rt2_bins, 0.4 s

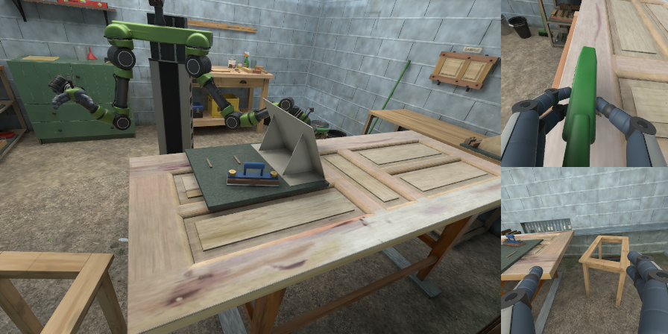R 474 -283 997, 88 45 -17, 46 -89 0, 124, tips 0 -71 146, 12 70 147, -12 70 146. L 249 930 897, -32 69 -65, 91 42 -1, 24, tips 0 21 144, 12 -25 146, -12 -16 145. Base. Camera 1548 512 1373, -86 5 -51, 0 100 10

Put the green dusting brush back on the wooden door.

0 128 128 128 128 128 128 4 128 128 128 128 128 128 128 128 128 126 137 114 131 126 137 236 128 128 128 128 128 128 128 128 128 128 128 128
